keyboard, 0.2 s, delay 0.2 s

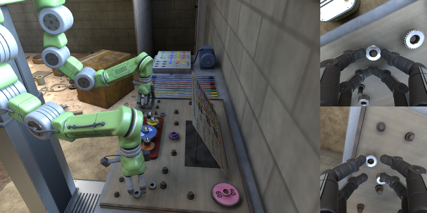R -99 591 473, 0 100 1, -21 -1 98, 23, tips 19 -20 147, 18 19 147, -18 19 147, -18 -19 147. L -92 629 1021, 0 100 0, 53 0 85, 22, tips 19 18 146, 18 -20 146, -18 -6 146, -18 4 146. Base. Camera 656, -2 53 85, 100 4 0

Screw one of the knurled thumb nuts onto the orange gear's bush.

L> r10 x15
